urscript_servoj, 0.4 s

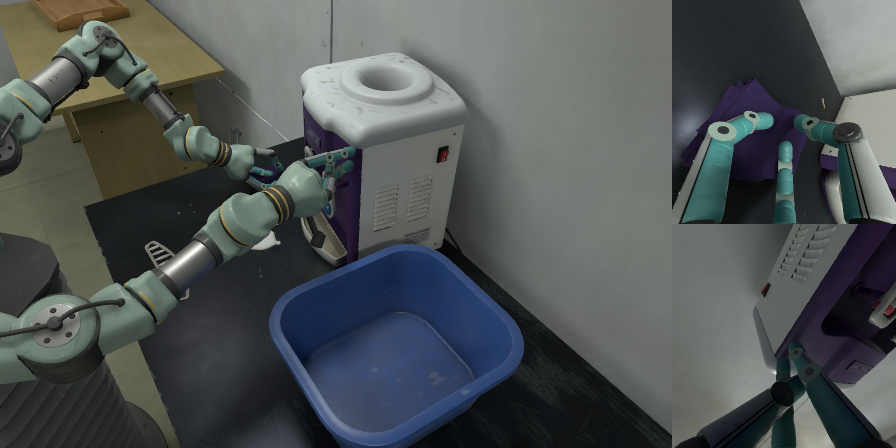R joints 79 -22 -76 45 21 -12 -36, 632 391 306, 54 84 -2, -84 54 0, 29, tips 0 34 130, 9 10 155, -18 9 156. L joints 26 99 -74 105 8 -42 -47, 371 696 30, 62 49 -61, 48 38 79, 31, tips 0 22 147, 21 -11 147, -22 -11 147. Torso joints 282. Camera 783 -359 833, -17 74 -66, 97 23 0
servoj([1.3724, -0.3895, -1.3321, 0.7885, 0.3690, -0.2029, -0.6243]) # right
rq_move(203) # right
set_thumb([0.000, 0.034, 0.130]) # right
set_index([0.009, 0.010, 0.155]) # right
set_middle([-0.018, 0.009, 0.156]) # right
servoj([0.4589, 1.7215, -1.2938, 1.8321, 0.1326, -0.7318, -0.8220]) # left
rq_move(199) # left
set_thumb([0.000, 0.022, 0.147]) # left
set_index([0.021, -0.011, 0.147]) # left
set_middle([-0.022, -0.011, 0.147]) # left
set_torso([0.282])

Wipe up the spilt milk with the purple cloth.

servoj([1.3821, -0.4011, -1.3466, 0.7627, 0.3816, -0.1958, -0.6231]) # right
rq_move(207) # right
set_index([0.014, 0.013, 0.156]) # right
set_middle([-0.015, 0.006, 0.155]) # right
servoj([0.4573, 1.7165, -1.3025, 1.8304, 0.1207, -0.7346, -0.8081]) # left
rq_move(226) # left
set_thumb([0.000, 0.014, 0.147]) # left
set_index([0.013, -0.008, 0.147]) # left
set_middle([-0.015, -0.008, 0.147]) # left
